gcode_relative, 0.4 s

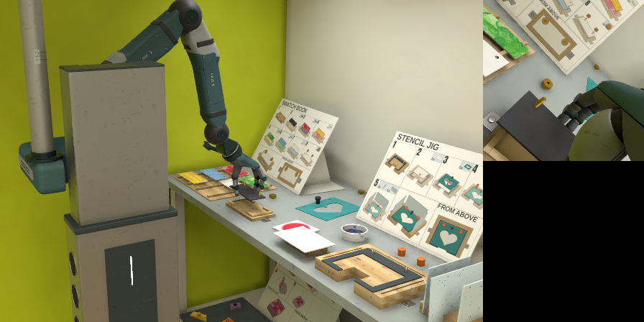R 70 -475 63, 0 -1 -100, -1 -100 1, 54, tips 15 12 124, 21 81 125, 4 81 126. Base. Camera -1524 456 683, 84 -48 -27, -50 -87 0

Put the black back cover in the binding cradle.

G91 G1 X-8.2 Y-0.2 Z-16.2 A-0.5 B1.1 C0.8 S39.7
